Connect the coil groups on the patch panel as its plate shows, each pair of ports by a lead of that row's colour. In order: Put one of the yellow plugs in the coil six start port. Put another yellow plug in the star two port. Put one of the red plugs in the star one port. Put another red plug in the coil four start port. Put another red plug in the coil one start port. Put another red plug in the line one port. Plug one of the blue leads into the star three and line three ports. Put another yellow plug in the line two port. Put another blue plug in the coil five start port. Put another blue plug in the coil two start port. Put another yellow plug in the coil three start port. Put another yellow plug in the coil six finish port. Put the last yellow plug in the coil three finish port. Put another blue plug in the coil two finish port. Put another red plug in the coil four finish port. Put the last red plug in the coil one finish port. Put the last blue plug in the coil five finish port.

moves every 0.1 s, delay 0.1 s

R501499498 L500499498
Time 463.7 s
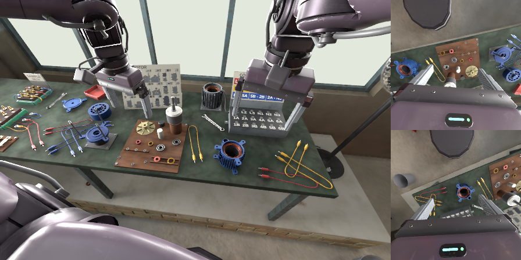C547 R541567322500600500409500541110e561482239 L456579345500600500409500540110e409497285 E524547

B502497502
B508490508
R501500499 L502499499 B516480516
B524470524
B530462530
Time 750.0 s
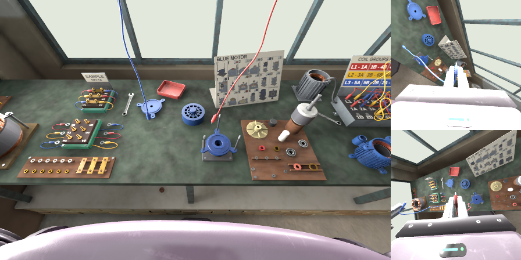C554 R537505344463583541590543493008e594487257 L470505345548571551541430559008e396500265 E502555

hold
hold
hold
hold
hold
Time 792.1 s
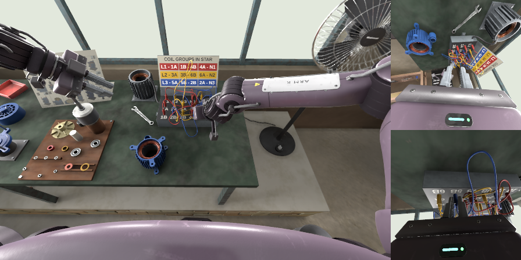C554 R510631368481576563403494478009e589544305 L437586351561575526493472596020e375542260 E502555

R500499499500500500511
hold
hold
hold
hold
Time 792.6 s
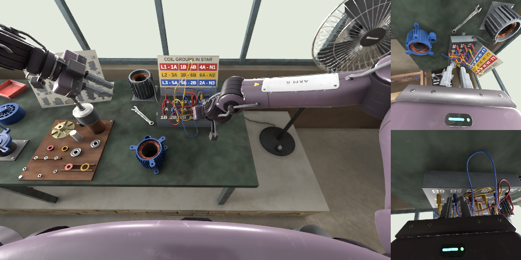C554 R510631368481576563403495478020e589544305 L437587351561575526493472596020e375542259 E502555

hold
R502498498500500500503
R503490492e502494499
R505479484e507488496
R507465477e512481492
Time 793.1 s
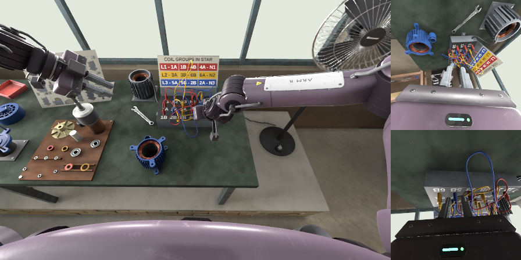C554 R511628365481576563403495478023e590543304 L437587351561575526493472596020e375542259 E502555

R511456474500499500500e516477488
R521456478500492497500e529477478
R534463483499485495500e543482466
R544471488499479493500
R548478490500474493500
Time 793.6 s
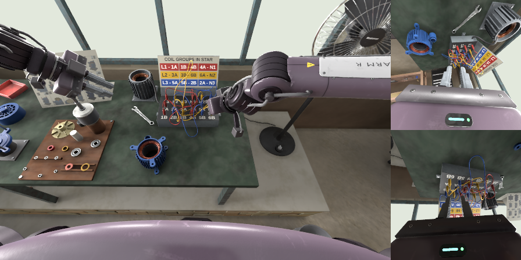C554 R522607355476577559407499463023e605532293 L437587351561574526493472596020e375542259 E502555

R549481491502473494500
R549482491503473494500
R548483491504472494500e528510453
R549483491505472495500e520509458
R549482491506473496500
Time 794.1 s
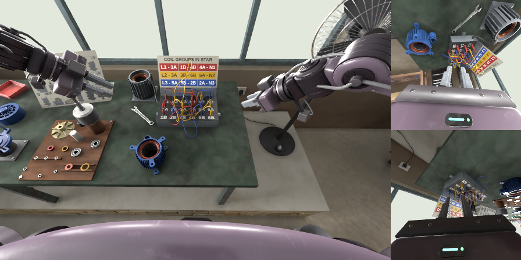C554 R548597350458578546438512422023e627536265 L437587351561575526493472596020e374542259 E502555

R548483491507473497500
R546484492508474498500
R542485493508477499500
R531489494506483499500
R519492496504489499500
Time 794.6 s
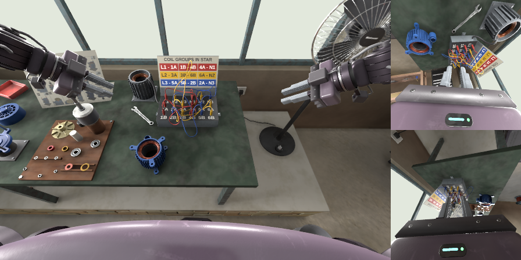C554 R573588346442574533479526406023e632542250 L437587351561575526493472596020e374542260 E502555

R508496498503495499500
hold
R500500499500500500500
hold
hold
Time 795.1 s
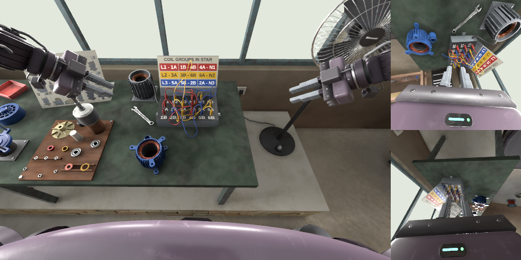C554 R576587346440574531486529405023e633542249 L437587351561575526493472596020e374542260 E502555

hold
hold
hold
hold
hold
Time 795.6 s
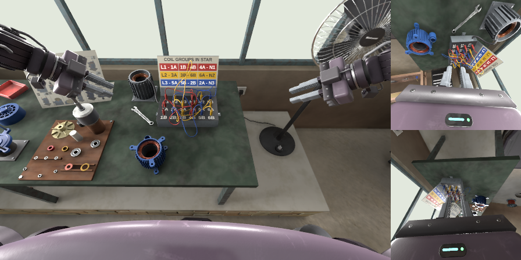C554 R576587346440574531486529405023e633542249 L437587351561575526493472596020e374542260 E502555

hold
hold
hold
hold
hold
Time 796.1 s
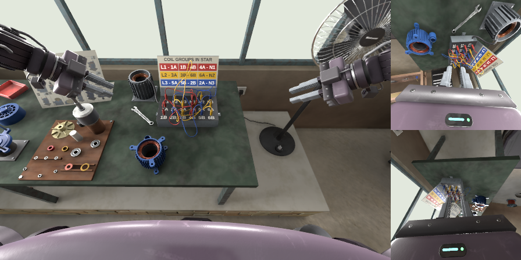C554 R576587346440574531486529405023e633542249 L437587351561575526493472596020e374542260 E502555

done
